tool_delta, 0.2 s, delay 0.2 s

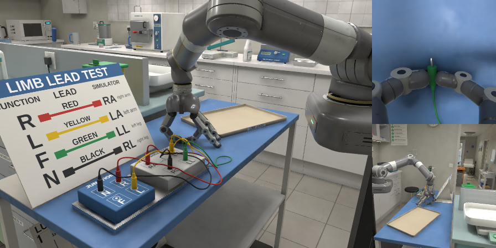R -3 405 979, 3 100 0, 100 -3 -7, 6, tips 0 -18 157, 30 116 164, 0 12 159, -30 116 165. Base. Camera 409, 0 33 94, 100 -1 0

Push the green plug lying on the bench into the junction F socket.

R498499479501500499494t500505498i500488507m500492496r500489507 B500500500
